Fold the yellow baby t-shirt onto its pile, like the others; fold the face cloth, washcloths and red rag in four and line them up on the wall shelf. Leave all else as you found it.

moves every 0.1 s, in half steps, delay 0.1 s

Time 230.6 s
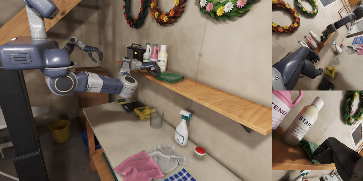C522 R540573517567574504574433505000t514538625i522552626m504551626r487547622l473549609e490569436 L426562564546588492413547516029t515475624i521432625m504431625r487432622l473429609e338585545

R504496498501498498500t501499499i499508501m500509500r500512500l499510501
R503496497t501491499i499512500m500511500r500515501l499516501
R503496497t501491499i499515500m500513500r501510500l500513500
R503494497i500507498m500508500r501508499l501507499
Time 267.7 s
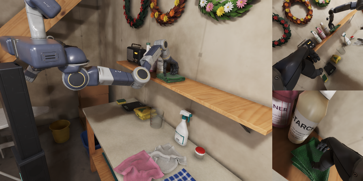C522 R560573521504600503578495562050t515514624i521579626m504580625r488580621l472582609e505559441 L385561570546588506412547489029t515475624i521432625m504431625r487432622l473429609e307585526

R498506496
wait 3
Rt499500500
R500500497
R500500500
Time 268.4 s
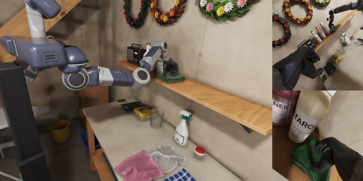C522 R560574521504600503578495562050t515515624i521579626m504580625r488580621l472582609e505560440 L385562571546588506412547489029t515475624i521432625m504431625r487432622l473429609e307585526

R500500503501500498500
R500500506
R501502508i500500499
R502502510500498500500t501500500
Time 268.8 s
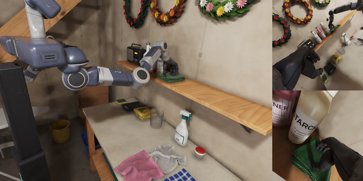C522 R560574522504600504578495562050t514514624i521579626m504580625r488580621l472582609e505560441 L385561570546588506412547489029t515475624i521432625m504431625r487432622l473429609e307585526

R501502508
R500502506
R500502503
Ri500500501
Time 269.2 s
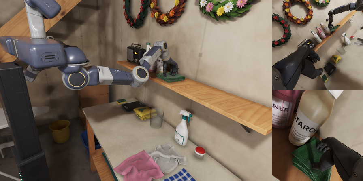C522 R560575524504600503578495562051t514514624i521579625m504579625r488580621l472582609e504558443 L385562571546588506412547489029t515475624i521432625m504431625r487432622l473429609e307585526

hold
Rt502501500
hold
R500494497
R498482496501500498500
R496466492503500497500
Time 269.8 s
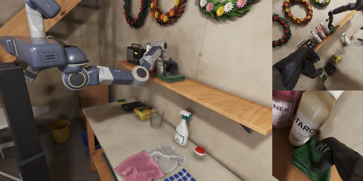C522 R560574524504600503578495563050t515514624i521579626m504579625r488580621l472582609e504558444 L385561570546588506412547489029t515475624i521432625m504431625r487432622l473429609e307585526

R494452479505500494500
R491446464506500492500t499500500
R490452450508500491500
R490456444509502489500e517510449
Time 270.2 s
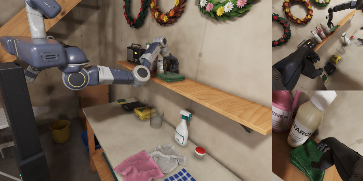C522 R560567522507600506578491562050t516514624i521579626m504579625r488580621l472582609e505557440 L385562571546588505412547489029t515475624i521432625m504431625r487432622l473429609e307585526

R490458441509502489500
R488464440509502489500
R485474437508504491500
R483480436506506492500
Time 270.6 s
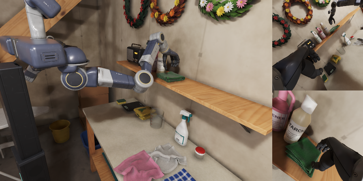C522 R557556509517598513577479560050t515514624i521579626m504579625r488580621l472582609e508561428 L385561570546588506412547490029t515475624i521432625m504431625r487432622l473429609e307585526

R482482435506506492500
R484482439506504492500
R486486451504502493500
R490492468503502497500
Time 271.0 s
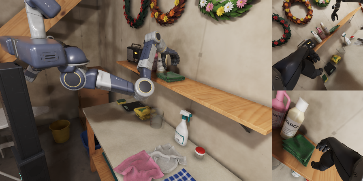C522 R554552496524595517578470556050t515514624i521579626m504579625r488580621l472582609e509566418 L385562570546588505412547489029t515475624i521432625m504431625r487432622l473429609e307585526

R496496486
hold
hold
hold
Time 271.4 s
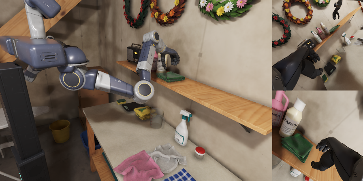C522 R553551492526595518578468555050t515514624i521579626m504579625r488580621l472582609e509567416 L385561570546588506412547489029t515475624i521432625m504431625r487432622l473429609e307585526

R498498496
hold
R497498495
hold
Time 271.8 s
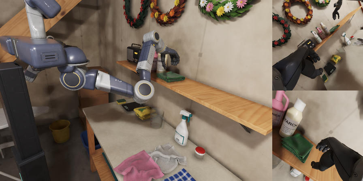C522 R553551493525595518578469555050t515514624i521579626m504579625r488580621l472582609e509567416 L385561570546588506412547489029t515475624i521432625m504431625r487432622l473429609e307585526

hold
hold
R487502481499498502500t500502500i500499500r500498500l500498500
R474504460497496503500t500507500i500496500m500498500e499508470
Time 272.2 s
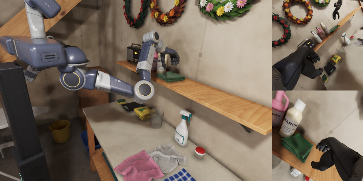C522 R552551492525595518578469555050t515514624i521579626m504580625r488580621l472582609e509567415 L385562571546588506412547489029t515475624i521432625m504431625r487432622l473429609e307585526

R458508435496494505500t500503500i500498500m500499500
R447512421495490506500t500507499i500496499m500497500
R443518415494488508500t500498500i500501500m500499500
R445526417492488509500t500497500
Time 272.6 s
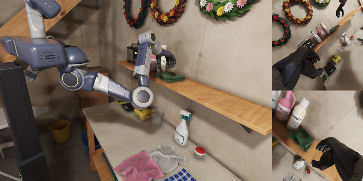C522 R543554479521596517575473560041t515520624i521575625m504577625r488578621l472580609e508571407 L385561570546588506412547489029t515475624i521432625m504431625r487432622l473429609e307585526

R448538422492488509500e479536448
R450548426491486508500e472536434
R452552427489486509500e466522413
R450554426491484511500e458516407
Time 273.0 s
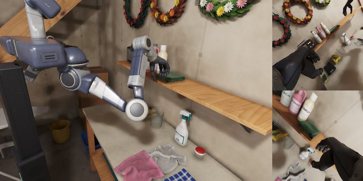C522 R531563462515598512570481568045t515517624i521577626m504577625r488578621l472580609e502580395 L385561571546588506412547489029t515475624i521432625m504431625r487432622l473429609e307585526

R450554426492484509500e449520409
R450554429492484509500e442520417
R452560436491484508500e435526429
R454566440491484508500e431544452
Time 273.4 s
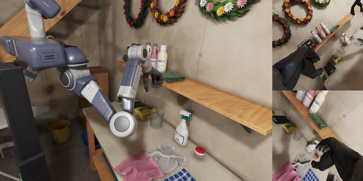C522 R520575447507599507563490577046t515517624i521577626m504577625r488578621l472580609e491584375 L385561570546588506412547490029t515475624i521432625m504431625r487432622l473429609e307585526

R454568443491482508500e427556472
R454566446492482506500e425558481
R462554455493486505500e437548491
R472538465495490503500e456538505
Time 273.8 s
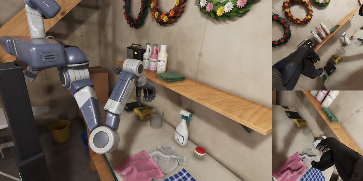C522 R510590435502600502553497585046t515517624i521577626m504577625r488578621l472580609e474595367 L385562570546588506412547489029t515475624i521432625m504431625r487432622l473429609e307585526

R486520480e478522510
hold
R500500497499500502500
hold
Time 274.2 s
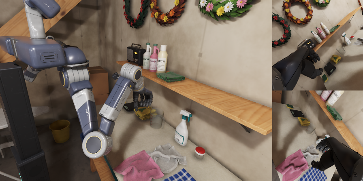C522 R508593432501600500550499587046t515517624i521577626m504577625r488578621l472580609e468601368 L385561570546588506412547489029t515475624i521432625m504431625r487432622l473429609e307585526

B500500499
B498499490
B496497474
B493495456
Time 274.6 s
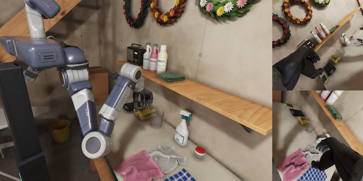C522 R508593430500600500551500586046t515517624i521577626m504577625r488578621l472580609e468601367 L387562570546588505412547490029t515475624i521432625m504431625r487432622l473429609e308585527

B492493444
B490493438
B490493438
B491494445
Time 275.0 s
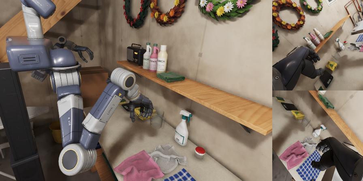C522 R504594403500600500566500575046t515517624i521577626m504577625r488578621l472580609e456601350 L411561562547588497412547506029t515475624i521432625m504431625r487432622l473429609e323585533

B494495459
B497498476
R498498506
hold
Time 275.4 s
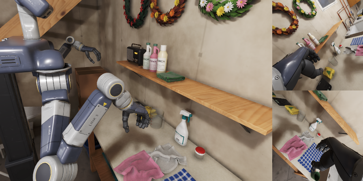C522 R500594386500600500573500568046t515517624i521577626m504577625r488578621l472580609e444601338 L424561555546588492413547516029t515475624i521432625m504431625r487432622l473429609e336585537

hold
hold
hold
hold
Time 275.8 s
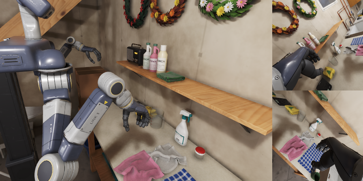C522 R500593388500600500573500568046t515517624i521577626m504577625r488578621l472580609e444601338 L424562557546588492413547516029t515475624i521432625m504431625r487432622l473429609e336585537

hold
hold
hold
hold
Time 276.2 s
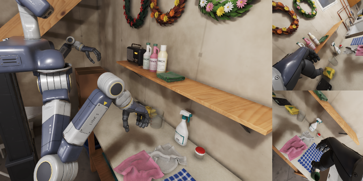C522 R500593388500600500573500568046t515517624i521577626m504577625r488578621l472580609e444601338 L423561556546588492413547516029t515475624i521432625m504431625r487432622l473429609e336585537

L497500497
L494506498499500502500
L493514499497498503500
L490524502495496503500
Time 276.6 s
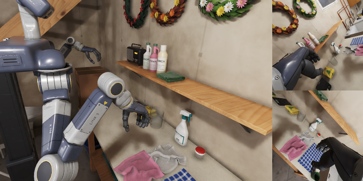C522 R500593388500600500573500568046t515517624i521577626m504577625r488578621l472580609e444601338 L423563556545589491413546515029t515475624i521432625m504431625r487432622l473429609e336585537

L489534504492496506500e487510484
L486544504491496508500e484510481
L485552503489496509500e484514479
L482562500487494510500e484518473
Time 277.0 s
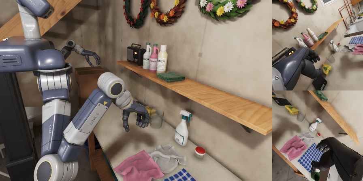C522 R500593388500600500573500568046t515517624i521577626m504577625r488578621l472580609e444601338 L421571557541590487410543510029t515475624i521432625m504431625r487432622l473429609e334588533

L479568497485494511500e482520469
L477576493485494511500e483522465
L476582488482494511500e483522462
L477588481480496512500e484524457
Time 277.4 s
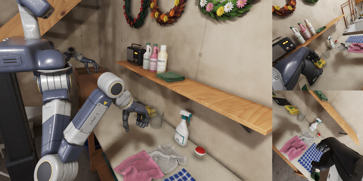C522 R500593388500600500573500568046t515517624i521577626m504577625r488578621l472580609e444601338 L416587556535591478407536501029t515475624i521432625m504431625r487432622l473429609e330592527

L475592474477496512500e486526454
L477594465477496512500e487528450
L479594456477498512500e490528447
L484594445474500509500e494528442
